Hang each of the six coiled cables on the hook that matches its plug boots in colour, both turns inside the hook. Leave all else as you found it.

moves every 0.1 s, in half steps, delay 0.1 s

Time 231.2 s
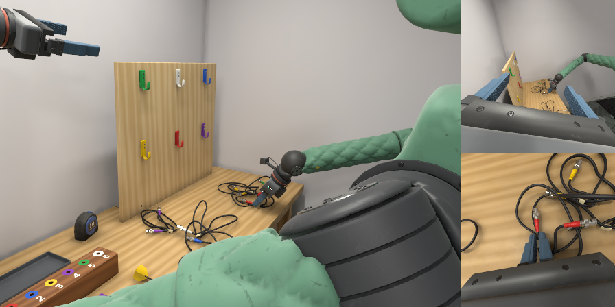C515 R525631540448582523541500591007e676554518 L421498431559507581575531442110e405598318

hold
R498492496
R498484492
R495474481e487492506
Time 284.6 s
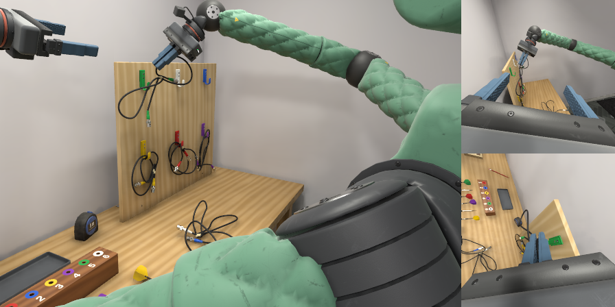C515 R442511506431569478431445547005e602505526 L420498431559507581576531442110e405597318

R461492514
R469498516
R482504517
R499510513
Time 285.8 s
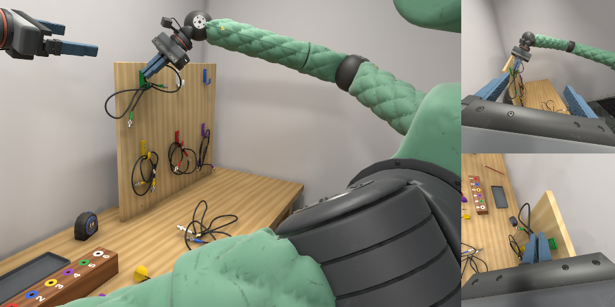C515 R433520511431569478431445547005e595509526 L420498431559507581576531442110e405597318

hold
hold
hold
hold
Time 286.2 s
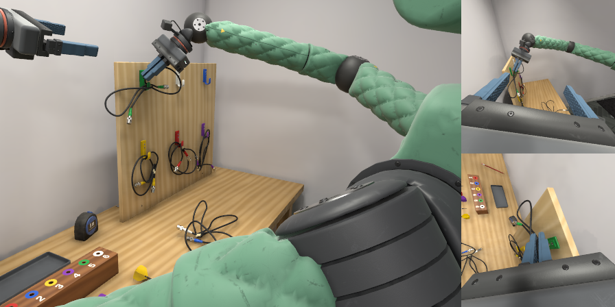C515 R433520511431569478431445547005e595509526 L420498431559507581576531442110e405597318

hold
hold
hold
hold
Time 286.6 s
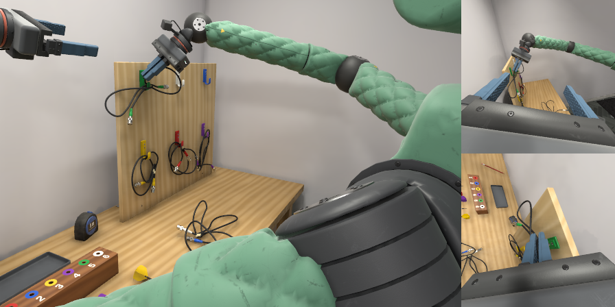C515 R433520511431569478431445547005e595509526 L420498431559507581576531442110e405597318

hold
hold
hold
R504498498502500504500
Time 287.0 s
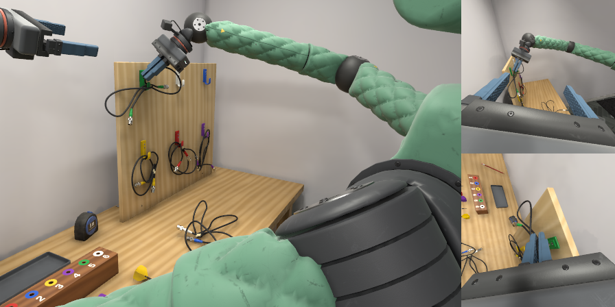C515 R433520511431569478431445547005e595509526 L420498431559507581576531442110e405597318

R505500499505500510500
R507502497512500519500
R509504496516500524500
R510506495518500528500
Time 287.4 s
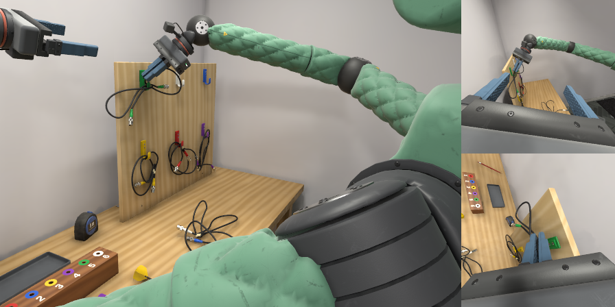C515 R433521510425563482436436543005e600511527 L420498431559507581576531442110e405597318

R509506496519500530500
R508508495519500530500
R509506496519500530500e524524507
R510506495519500530500
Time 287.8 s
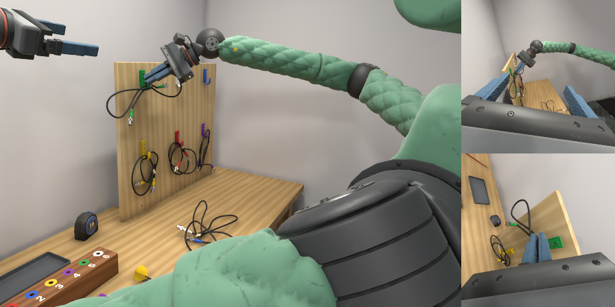C515 R434523510414551489449421535005e606515529 L420498431559507581576531442110e405597318

R510506495519500530500
R509508494520500529500
R509510496520500529500
R509512496520500529500
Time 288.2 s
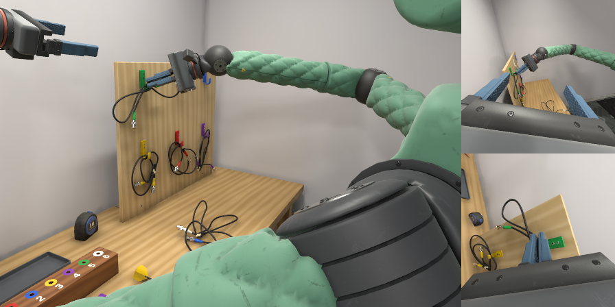C515 R436525509405530496470407520005e613521530 L420498431559507581576531442110e405597318

R509512496518500528500
R508510498512500522500
R507506500507500516500
R506500499504500509500
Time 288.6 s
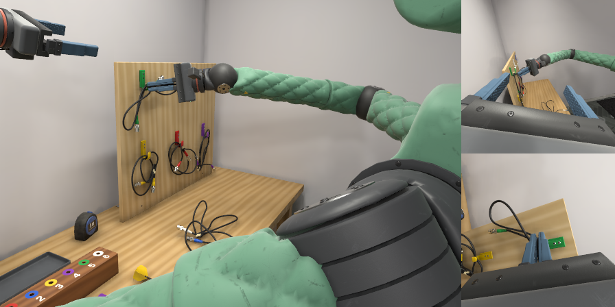C515 R437527508401514498486401509005e615536532 L420498431559507581576531442110e405597318

hold
R504496498500500500500
hold
hold
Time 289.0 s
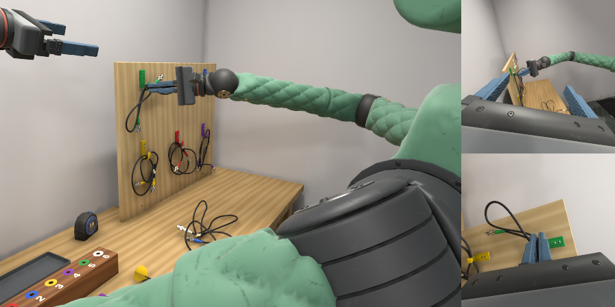C515 R437527508401511498489401508005e615538532 L420498431559507581576531442110e405597318

hold
hold
hold
R504498500498500499510
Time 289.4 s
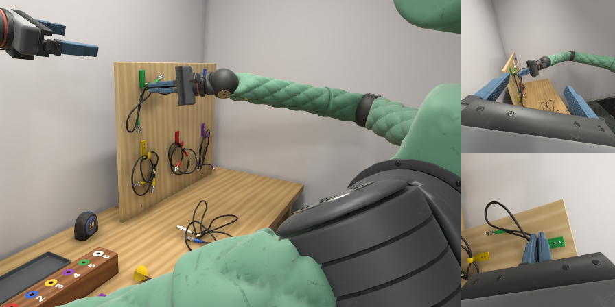C515 R437527508401511498489401508005e615538532 L420498431559507581576531442110e405597318

R505500499500500500521
R507498497
R509496496500500500520
R514492497
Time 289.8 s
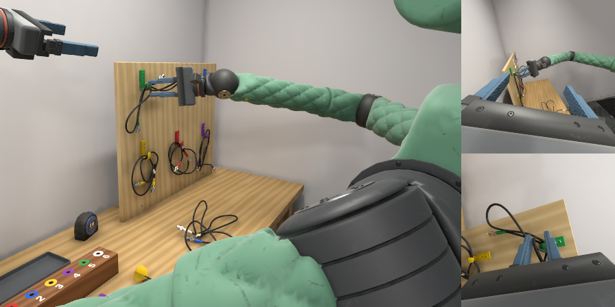C515 R437527508401511498489401508035e616538532 L420498431559507581576531442110e405597318

R518492494
R521492492
R524494491500500500507e512496500
R536496487499502497500e517490499
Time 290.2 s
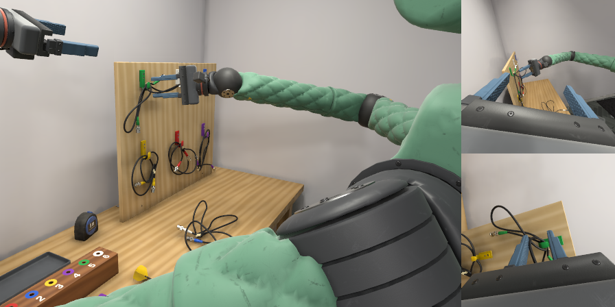C515 R440527507401511498489401508037e618538532 L420498431559507581576531442110e405597318

R546496482500504496500
R556498478500506488500
R559502477502508482504
R557502476500510477500
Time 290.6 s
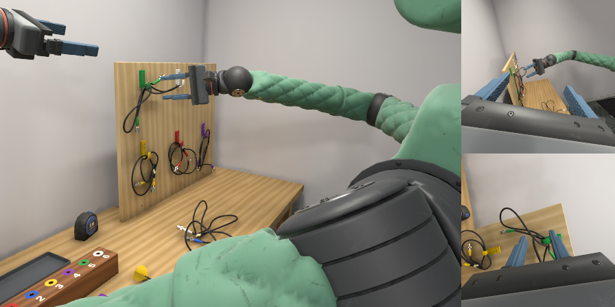C515 R450527503401517501483402509048e627534531 L420498431559507581576531442110e405597318

R551506477501512475500
R541504483501510479500
R528504489501506487500e502478497
R514502497500504493500e498486499
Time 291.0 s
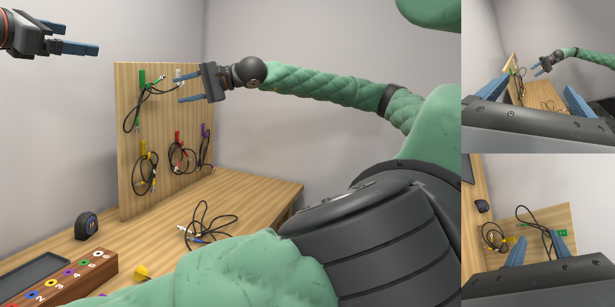C515 R459528499405531508470405510048e632528530 L420498431559507581576531442110e405597318

hold
hold
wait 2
R502496497
R500496496
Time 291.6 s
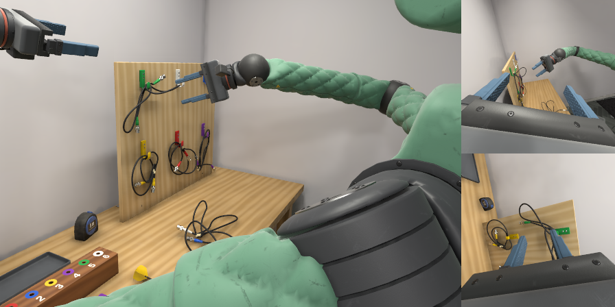C515 R460528499406533509468406510048e632526530 L420498431559507581576531442110e405597318

R500496496
hold
hold
R502494501496504500500
R501490503491508499494
